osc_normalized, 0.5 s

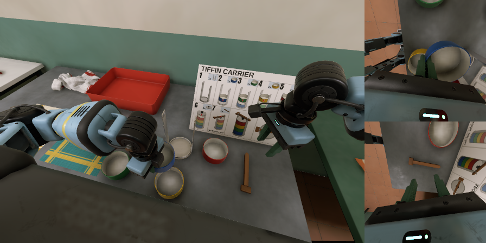R 428 -171 200, -1 0 -100, 94 34 -1, 44. L 314 159 103, 0 1 -100, 98 -17 0, 3. Base. Head 14 50. Camera 160 19 564, 62 16 -77, 24 -97 0

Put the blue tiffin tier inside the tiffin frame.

[0.000, 0.000, 0.000, 0.000, 0.000, 0.000, 0.20, 0.191, -0.214, -0.100, 0.000, 0.000, 0.000, 0.99, 0.000, 0.000, 0.000, 0.000, 0.000]
